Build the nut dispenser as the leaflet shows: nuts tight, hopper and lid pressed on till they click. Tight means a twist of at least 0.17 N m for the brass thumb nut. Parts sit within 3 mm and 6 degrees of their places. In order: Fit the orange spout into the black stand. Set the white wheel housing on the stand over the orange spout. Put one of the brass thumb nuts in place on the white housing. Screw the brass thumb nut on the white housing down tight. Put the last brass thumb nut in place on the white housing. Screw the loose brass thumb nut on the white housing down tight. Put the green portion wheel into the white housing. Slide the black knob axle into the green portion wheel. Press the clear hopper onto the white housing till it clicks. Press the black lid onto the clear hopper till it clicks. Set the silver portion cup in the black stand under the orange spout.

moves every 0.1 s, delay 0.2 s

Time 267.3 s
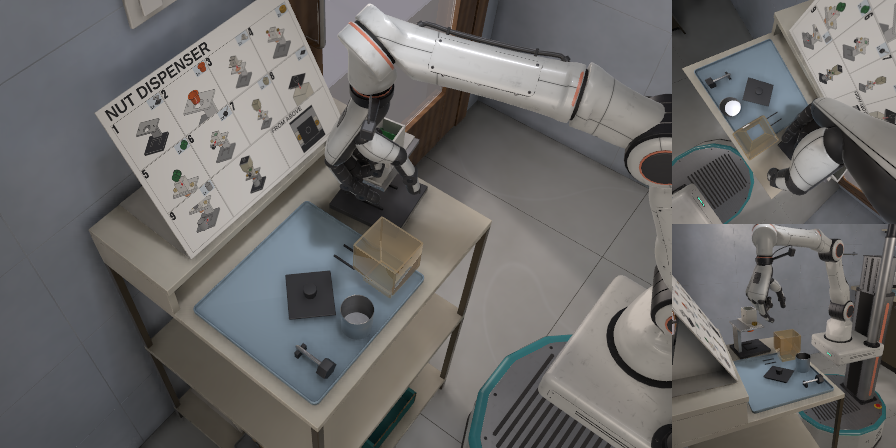C553 R524735437560578483426562527036t521526677i521607678m509561605r486557594l470555584e610678414

R499505486503515491500
R499505487503515491500
R499506486502515490500
R499506487502515490500
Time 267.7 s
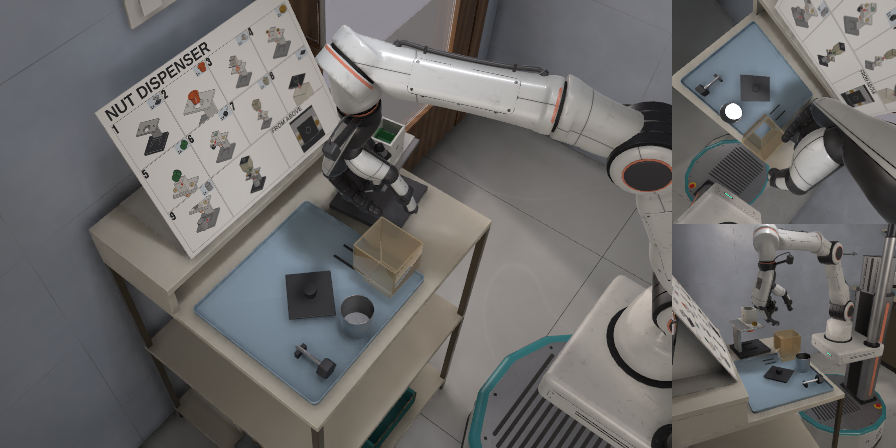C553 R524738430564571472443569546036t521526677i521607678m509561605r486557594l470555584e603682414

R498505487502515491500
R499504486503514495500
R500504483505513502500
R500502481507513507500
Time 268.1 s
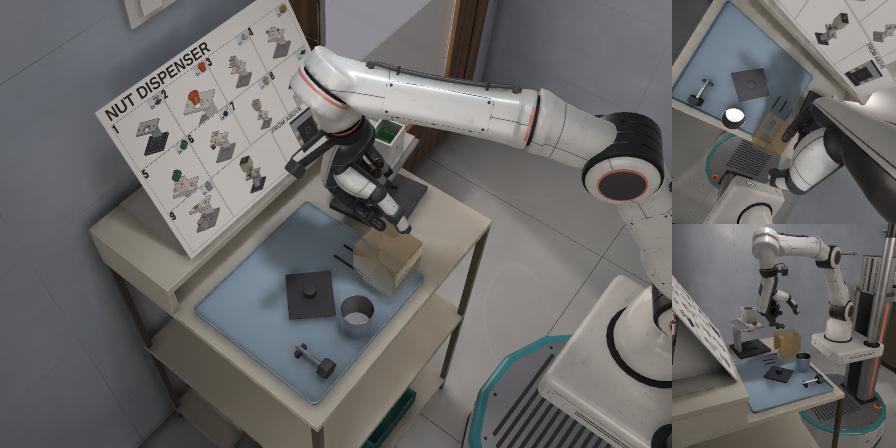C553 R523739424565565461463572558036t521526677i521607678m509561605r486557594l470555584e598685414

R499502482508513509500
R498503482508513510500
R498502480508513511500
R498502480508513511500
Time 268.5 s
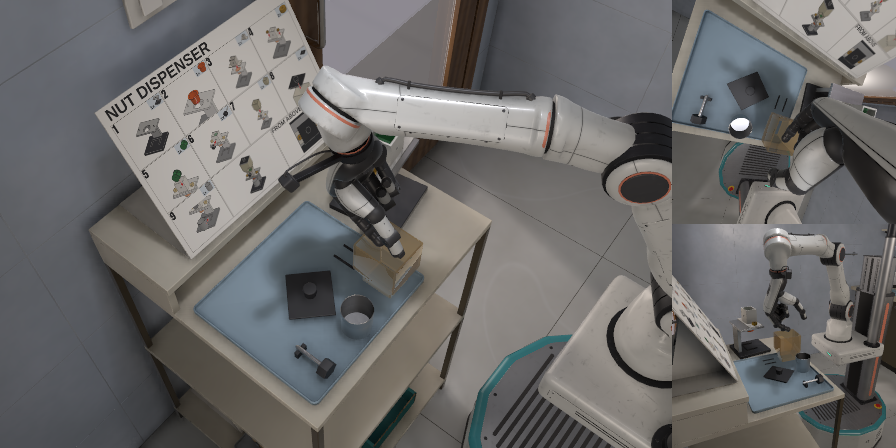C553 R521742416549575456472562573036t521526677i521607678m509561605r486557594l470555584e607679408

R498502481509513510500
R497503481509513510500
R497503480508513510500
R497503480508513510500
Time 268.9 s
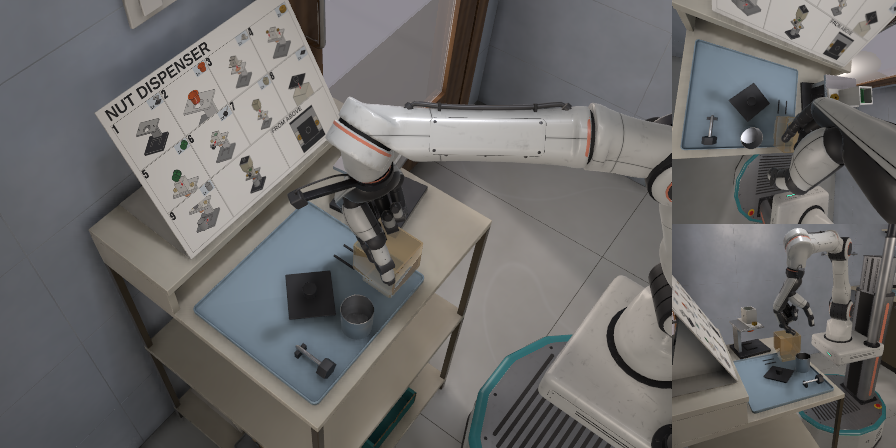C553 R519744408531585458478550584036t521526677i521607678m509561605r486557594l470555584e615675405

R496503481508513510500
R496504480508513510500
R496504480508513510500
R495504480508513510500
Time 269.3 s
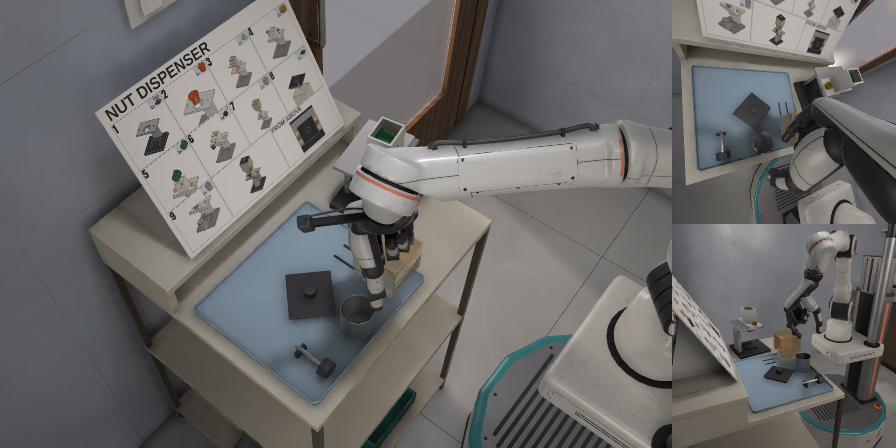C553 R516747399507594467490534594036t521526677i521607678m509561605r486557594l470555584e623672400

R495505480508513509500
R495506480508513509500
R495506480508513509500
R495506480508513509500
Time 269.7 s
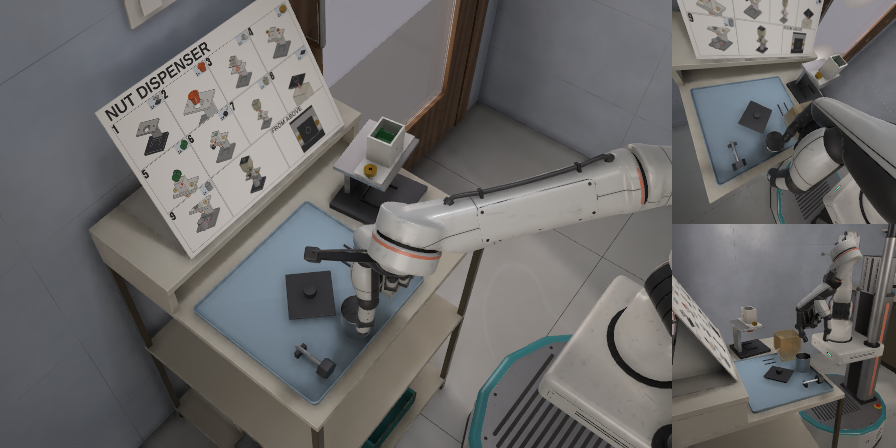C553 R513749392489597478503522597036t521526677i521607678m509561605r486557594l470555584e624672397

R495506480507513510500
R495507480507513510500
R495508481508513509500
R496510483508513509500
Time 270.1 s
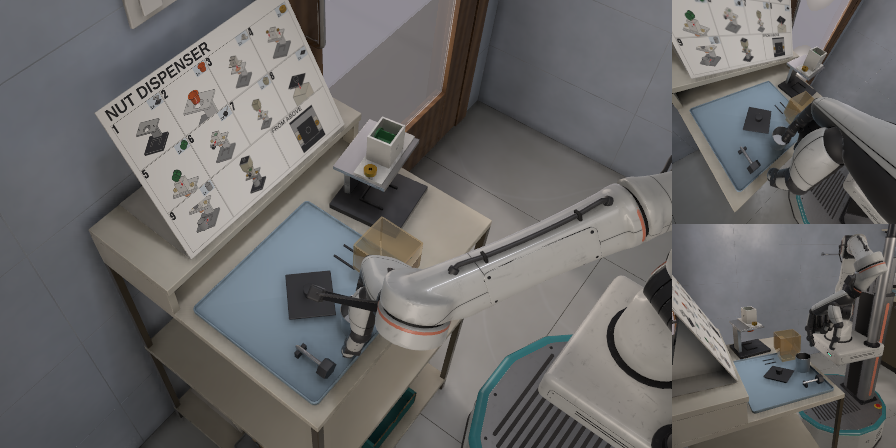C553 R509752383469595497523511597036t521526677i521607678m509561605r486557594l470555584e619675390

R497513486508512509500
R497515490508512509500
R498518493508513509500
R500521496508513509500
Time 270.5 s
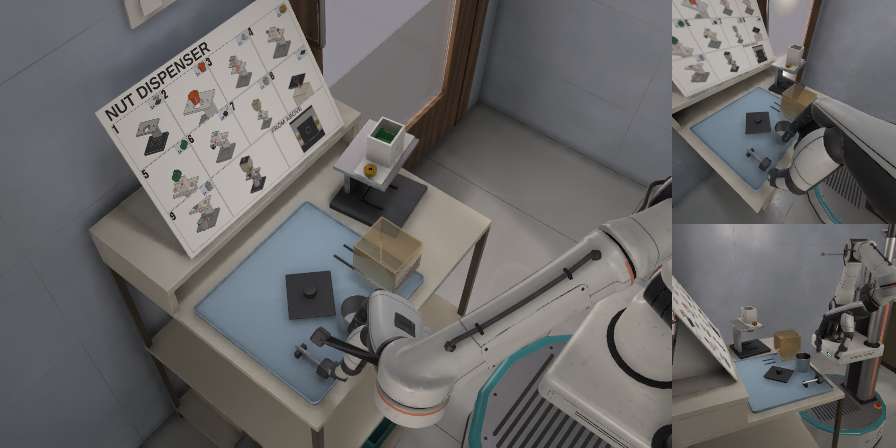C553 R506757376457589516540503592036t521526677i521607678m509561605r486557594l470555584e611679382

R500522498508513509500
R499522500506511508500
R498522502505508506500
R497517503503504504500
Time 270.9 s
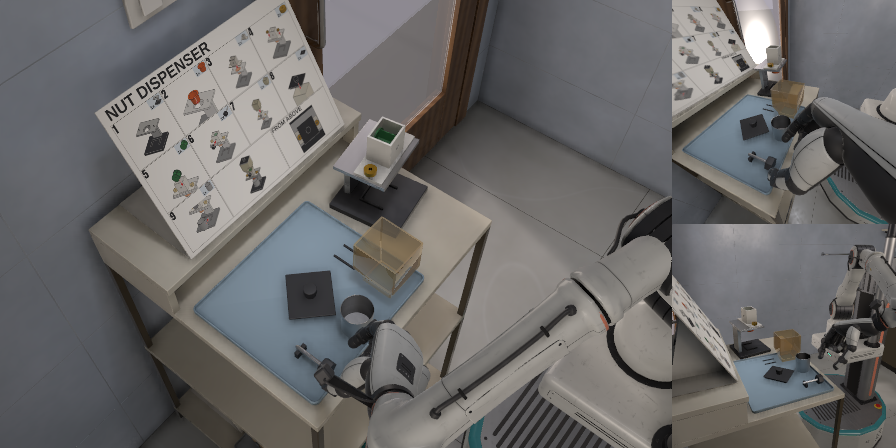C553 R505765376450579536558499582036t521526677i521607678m509561605r486557594l470555584e603686375

R497512503
R498506503
hold
R501500501
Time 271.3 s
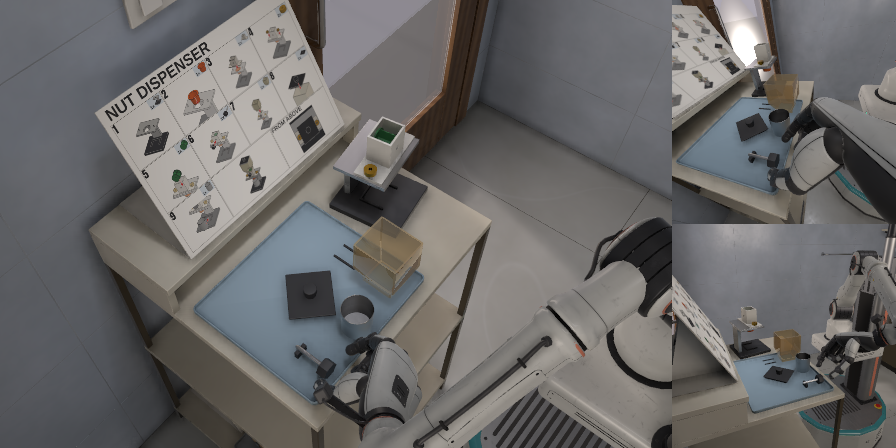C553 R503772377448574542562499579036t521526677i521607678m509561605r486557594l470555584e600689373

hold
Rt500501500i500499500
R499503501t500505500i500494500
R497508502501500501500
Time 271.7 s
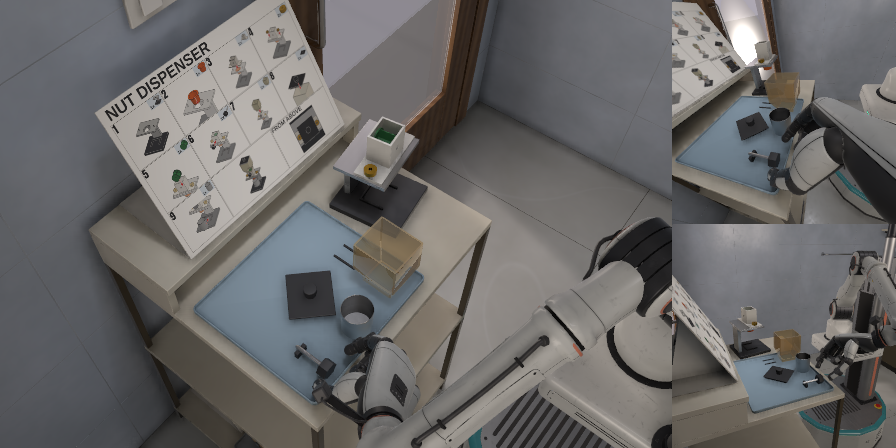C553 R503772377448575542562499579036t521526677i521607678m509561605r486557594l470555584e600689373

R496511504t500505500i500494500
R496511504t500504500i500496500
R497508504t500504499i500495499m500500499
R498506503t501512498i501487497m500500496r500500497l500501497
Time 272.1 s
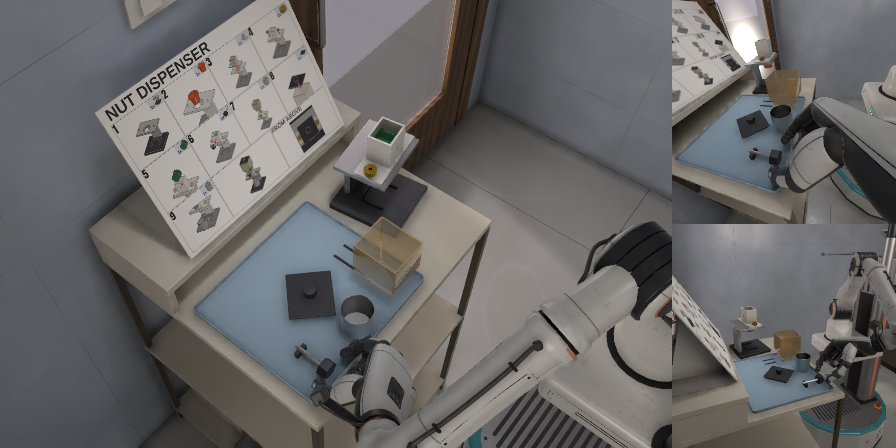C553 R501776378447574542562499579028t521532677i522601678m509561605r486557594l470555584e598691372

R499504502500500500500t500502499i500496499m500501500r501500500l500501500
R500502501t501507499i501492499m500501499r500500498l500501498
R500500501t500494502i499507502m500500503r500500502l501500502
Rt500495501m500500502
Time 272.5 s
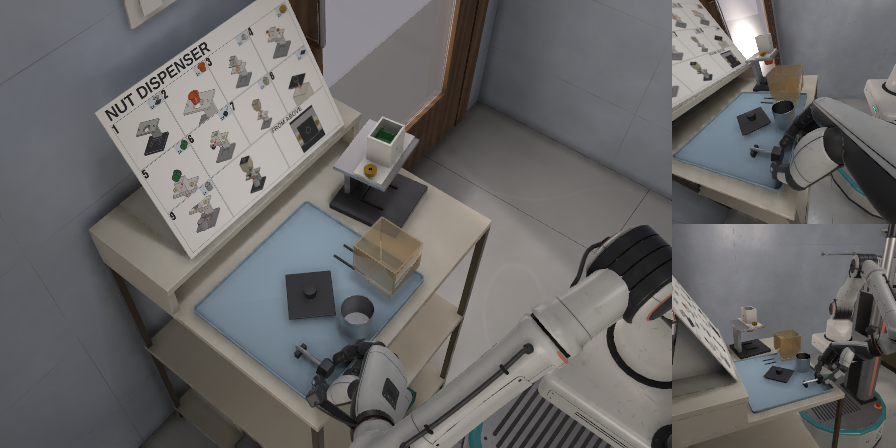C553 R500779379447574543562499579017t522539675i522593677m509562603r486557592l470556583e596692372

Ri498507501
Ri499502500
Rt500501500i500498500
Rt500505500i500494499
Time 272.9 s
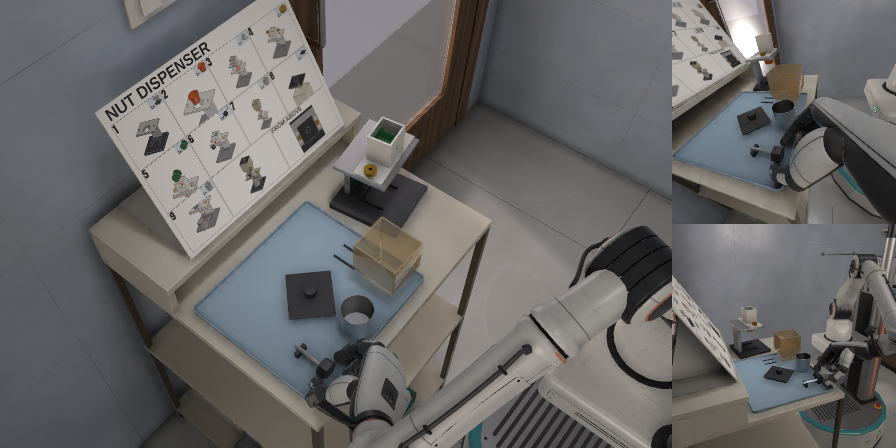C553 R500779379447574543562499579025t521534676i521599678m509562605r486557594l470556584e596692372

Ri500494499
Rt500504500i500494500
Rt500503500
Rt500503500i500496500
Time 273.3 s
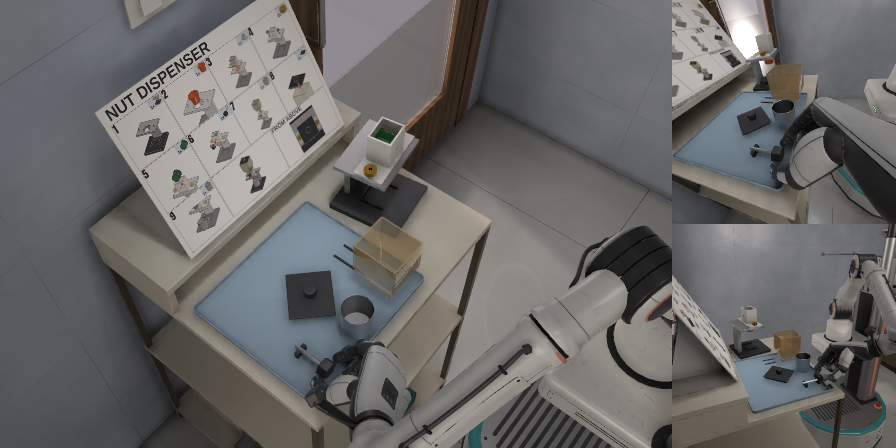C553 R500779379447574542562499579017t522539676i522593678m509562605r486557594l470556584e596692372

hold
Rt500509498i501490497m500500497r500500497l500500497
Rt501515496i502484495m500499495r500500496
Rt501516495i502484495r500500496l501500496
Rt501518495i502483495m500500495r500500496l501501496
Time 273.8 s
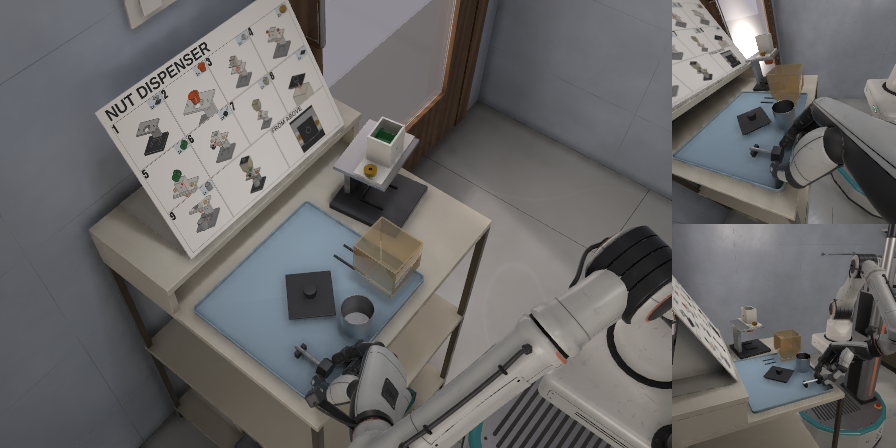C553 R500779379447574543562499579015t522540677i522590678m509562604r486557592l470556583e596692372

Rm500500495r500500496
Rt501517496r500501496l501501497
Rm500500496r500501496l500501497
R501493501m500500496r500501496l500501497
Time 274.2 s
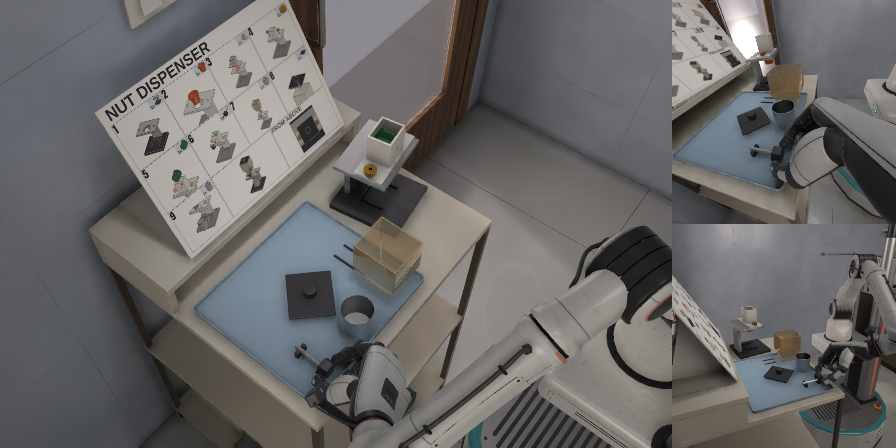C553 R500779379447574543562499579014t521541676i522590678m509561597r486557587l470557578e596692372

R501482501
R503470503501499500500m500501496r499501496l500501497
R505463506502499499500
R511463515503499498500
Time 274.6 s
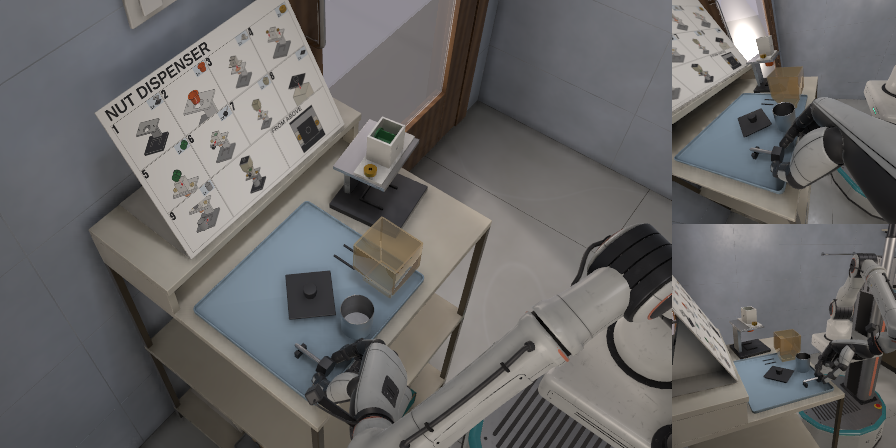C553 R500774379447574542561499579014t521541676i522590678m510561593r486558583l470558575e599690374

R519468527503499498500m500502498r500502499l500501499
R525471535503498499500
R526472536503498498500
R527472536504499498500
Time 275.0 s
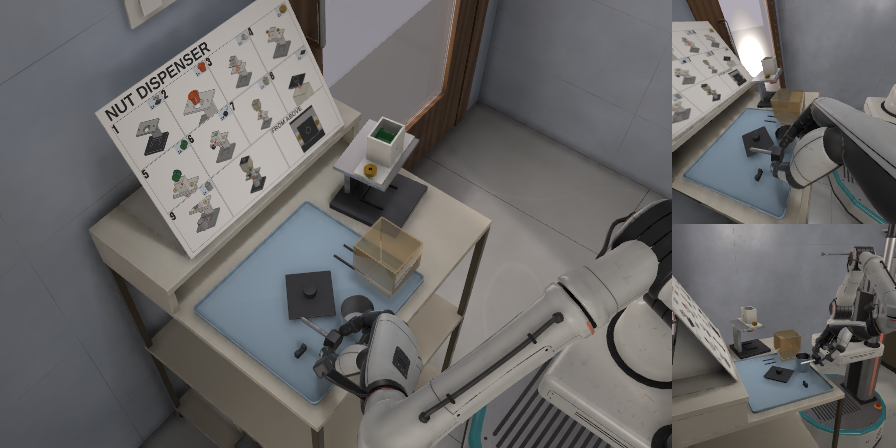C553 R506759388448574543559495580015t521541676i522590678m510564589r486560580l469559572e609681381

R527474536504500498500
R527475536504499498500
R527477538504499498500
R528481538503500498500
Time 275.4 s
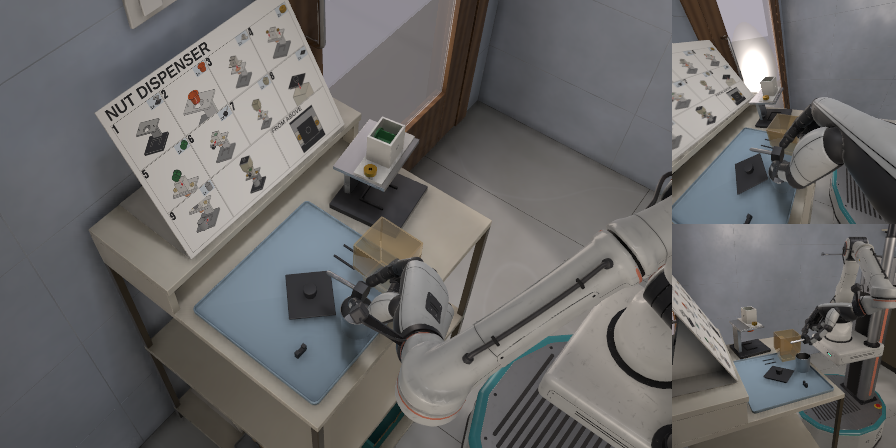C553 R517748404448573544556490582015t521541676i522590678m510564589r486560580l469560572e624673391

R529485540504500497500
R530489541504499497500
R530493541504499498500
R530497542504499498500
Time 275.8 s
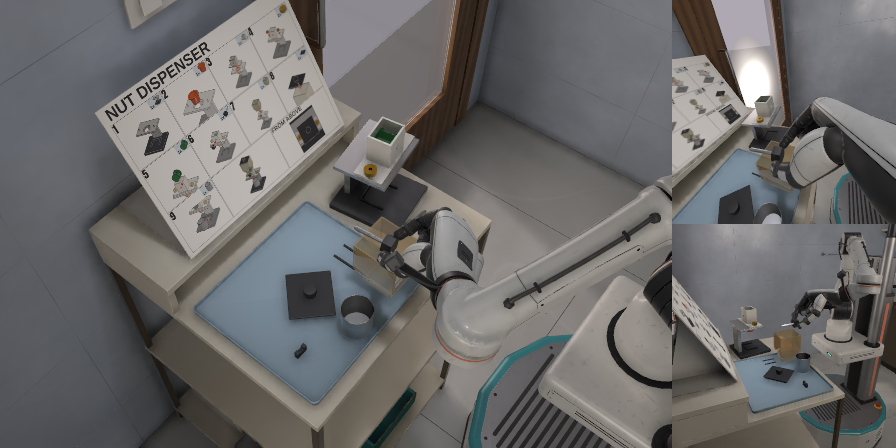C553 R529740421449573546553484583015t521541676i522590678m510564589r486560580l469560572e640669400

R530501542504499498500t503517496r499501499
R531504542503500498500
R530505541503500498500
R528505538504499498500
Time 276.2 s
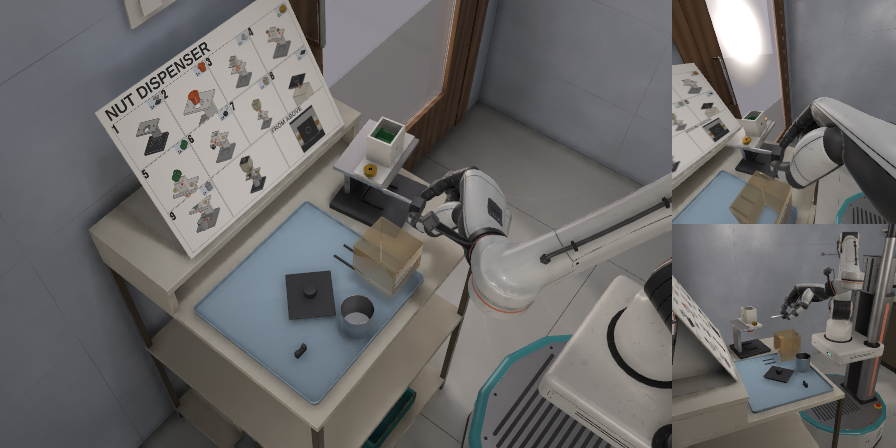C553 R540739437450572547550480584015t521541676i522590678m510564589r486560580l469560572e653669405

R526505535
R515503529503500499500
R497501521
R488501513
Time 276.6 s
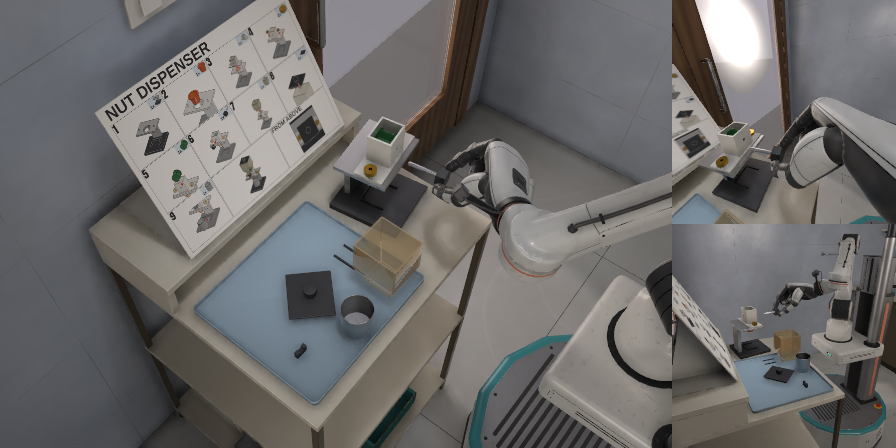C553 R553742456450572549547475585015t522541676i522590678m510564589r485561579l469560572e669671405

R489501508
R494500504
R498500502
hold
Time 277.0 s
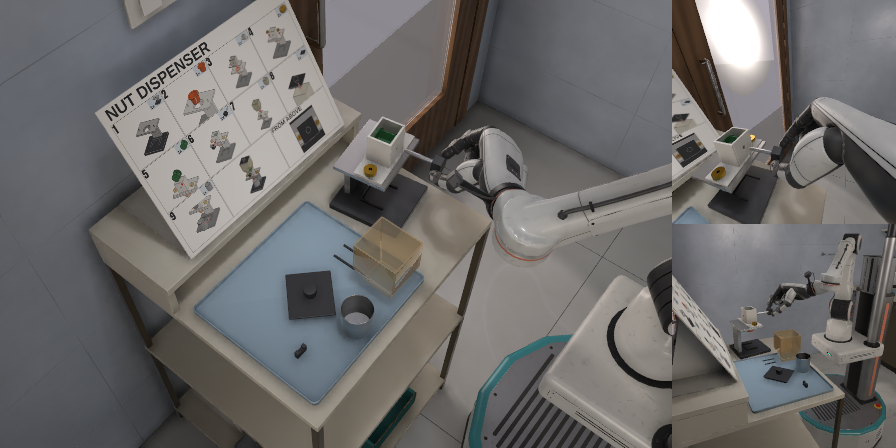C553 R548742461451571550547474584015t522541676i522590678m510564589r485561579l469560572e664670404

hold
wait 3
R499499501
R497499502
R496499503
